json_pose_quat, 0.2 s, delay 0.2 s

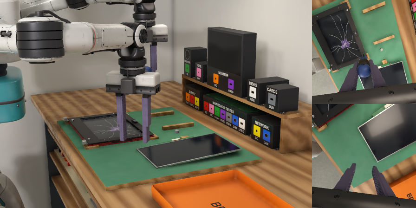R 394 -330 98, 0 0 -100, 82 -57 0, 50. L 496 -87 189, 0 0 -100, 99 -11 0, 31. Base. Camera 112 -1463 489, 28 93 -25, 96 -29 -2
{"right": {"position": [0.394, -0.330, 0.098], "rotation": [0.001, -0.885, -0.465, -0.002], "gripper": 0.050}, "left": {"position": [0.496, -0.087, 0.189], "rotation": [0.002, 0.747, 0.665, 0.001], "gripper": 0.031}, "base": [0.000, 0.000, 0.000]}

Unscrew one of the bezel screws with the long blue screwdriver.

{"right": {"position": [0.395, -0.330, 0.098]}, "left": {"position": [0.496, -0.087, 0.190], "rotation": [0.001, 0.714, 0.700, 0.001], "gripper": 0.000}}
